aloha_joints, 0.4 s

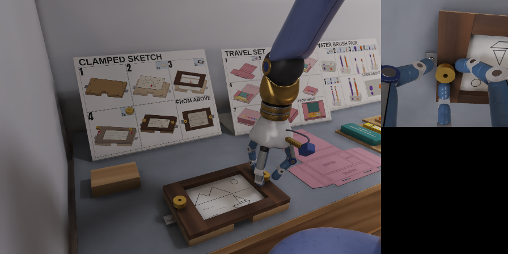R joints 10 18 -4 132 3 29 -74, 384 -77 46, 1 0 -100, 53 85 0, 35, tips 0 -26 146, 22 13 147, -22 12 147. Torso joints 492. Base. Camera 61 313 396, 78 -46 -43, -50 -86 1
[0.166, 0.318, -0.074, 2.310, 0.050, 0.506, -1.294, 0.24, 0.000, -0.026, 0.146, 0.022, 0.013, 0.147, -0.022, 0.012, 0.147, 0.492, 0.000, 0.000, 0.000]

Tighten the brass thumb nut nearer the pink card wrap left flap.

[0.364, 0.321, 0.145, 2.309, -0.093, 0.507, -2.050, 0.15, 0.000, -0.018, 0.146, 0.016, 0.009, 0.147, -0.015, 0.008, 0.147, 0.492, 0.000, 0.000, 0.000]
